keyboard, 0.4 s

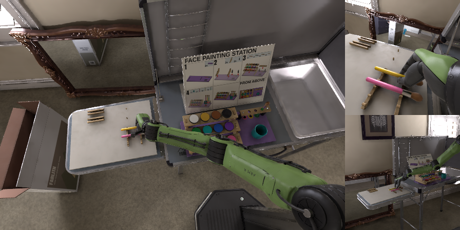R -208 924 347, -41 91 -7, -17 0 99, 1, tips 15 35 124, 16 57 125, 7 44 74, -10 41 65. Base. Camera 1691, -2 91 41, 100 2 0

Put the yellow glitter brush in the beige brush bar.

> r5 x1 thumb 1 7 -2 index 1 -7 -3 middle 0 0 -4 ring 0 0 -3
